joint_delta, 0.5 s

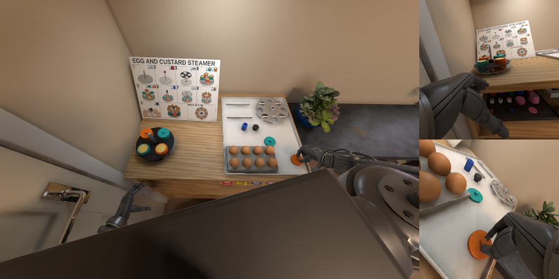R joints 80 112 -135 115 -3 -13 82, 248 -485 26, 0 0 -100, 99 -10 0, 3, tips 12 27 104, 13 48 105, 5 36 57, -8 34 51, -18 34 46. L joints -53 26 6 121 92 -17 -38, 264 216 9, 27 -57 -78, -96 -9 -27, 81, tips 13 10 103, 18 -89 104, 3 -90 105, -11 -90 102, -24 -88 86. Torso joints 797. Base. Head -15 60. Camera 114 -18 630, 48 -13 -87, -26 -97 0

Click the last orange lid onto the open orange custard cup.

R348512666562572495459497t500507498i501494498m500500500r500500500l500500500 L500500500500501500499500 B500500500
